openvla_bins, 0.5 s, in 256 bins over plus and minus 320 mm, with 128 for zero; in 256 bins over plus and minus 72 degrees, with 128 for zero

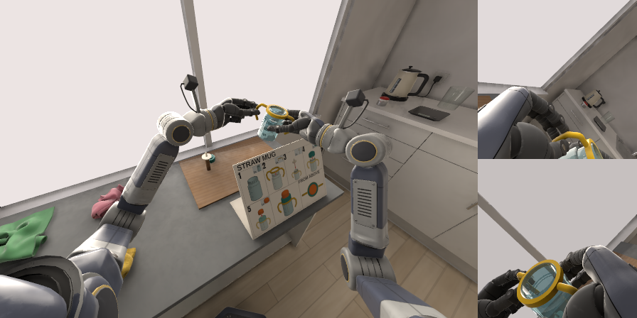R 104 -109 476, -94 -2 33, 27 -64 72, 53, tips 15 13 124, 21 82 125, 4 82 125, -12 80 121, -27 78 109. L 49 -147 483, 99 6 11, 5 66 -75, 4, tips 14 -38 124, 23 -56 125, 6 -57 125, -10 -43 56, -22 -42 51. Base. Head 10 40. Camera 625, 0 -76 -65

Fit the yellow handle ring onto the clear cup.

128 128 128 128 128 128 102 128 128 128 128 128 128 128 128 128 128 128 128 128 128 128 127 132 131 128 127 127 0 128 128 128 128 128 128 128 128 128 128 128 128 128 128 128 128 128 128 128 128
